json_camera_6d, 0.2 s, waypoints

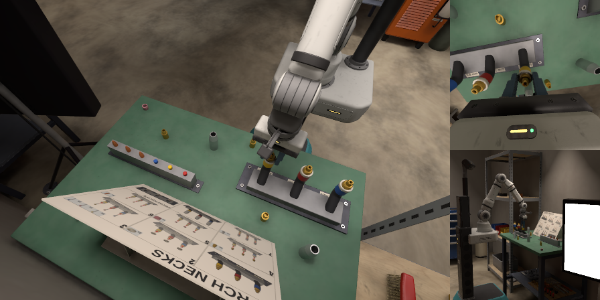R 124 19 563, -1 53 85, -88 -41 24, 31. Base. Camera 609, 1 -54 -84
{"arm": {"position": [0.124, 0.019, 0.563], "rotation": [-0.479, 0.742, -0.469, -0.878, -0.413, 0.243], "gripper": 0.031}, "base": [0.000, 0.000, 0.000]}

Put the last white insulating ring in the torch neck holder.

{"arm": {"position": [0.124, 0.020, 0.564], "rotation": [-0.482, 0.742, -0.466, -0.876, -0.412, 0.249], "gripper": 0.042}, "base": [0.000, 0.000, 0.000]}
